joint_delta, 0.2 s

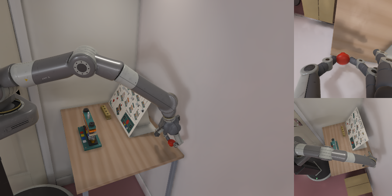R joints 59 64 10 59 -11 51 -141, 563 -603 868, 29 -8 -95, 33 94 2, 35, tips 0 -30 175, 30 98 175, 0 28 177, -30 107 171. Torso joints 788. Base. Camera -228 -884 1543, 77 45 -46, 54 -84 9

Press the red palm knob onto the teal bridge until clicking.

R521410515639522458459485t500529489i500496501m500456479r500496502 B500500500
